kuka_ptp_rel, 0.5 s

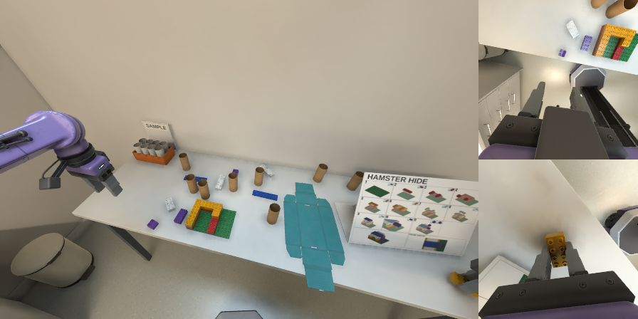R joints 124 107 40 60 -65 -84 -60, 240 -767 36, 0 0 -100, -66 76 0, 30. L joints 155 68 32 106 -35 -109 46, 458 387 307, 0 0 -100, -26 -97 0, 51. Torso joints 794. Base. Camera 134 -3 716, 73 -2 -68, -3 -100 0

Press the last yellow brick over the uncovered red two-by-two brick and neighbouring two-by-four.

R: PTP_REL {A1 -6.72, A2 9.24, A3 9.92, A4 29.97, A5 -6.38, A6 -7.49, A7 8.22}
R: GRIP(20.4)
L: PTP_REL {A1 -0.14, A2 -0.07, A3 0.03, A4 0.01, A5 -0.08, A6 0.15, A7 -0.02}
